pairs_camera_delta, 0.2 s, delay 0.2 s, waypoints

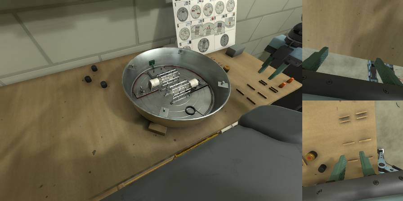R 454 -107 485, -1 61 79, 45 71 -54, 32. L -465 209 169, 1 62 79, 90 -35 26, 110. Base. Head -26 52. Camera 410, 0 -62 -78

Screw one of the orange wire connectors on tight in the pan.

R: position x=+57 y=+2 z=+14 rotation rx=+0.2 ry=-0.6 rz=-0.9 | L: position x=+0 y=+0 z=+0 rotation rx=-0.2 ry=-0.5 rz=+0.4 | base forward=+1 left=+0 turn_left=+0.0 | head pan=+0.1 tilt=+0.0
